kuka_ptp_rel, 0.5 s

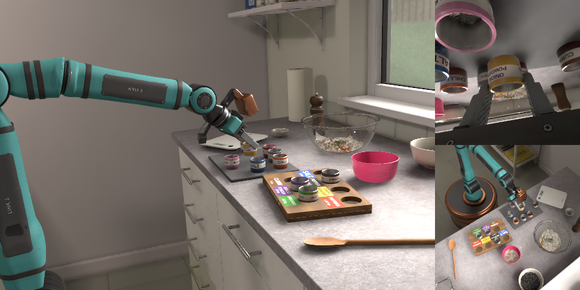R joints 10 -7 113 1 30 -1, 719 -109 72, 69 -11 -71, 16 99 0, 43. Camera -75 -1156 410, 52 81 -25, 83 -56 -7

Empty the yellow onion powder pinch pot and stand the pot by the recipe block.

PTP_REL {A1 1.90, A2 6.54, A3 -13.75, A4 6.93, A5 7.66, A6 -9.85}
GRIP(36.2)
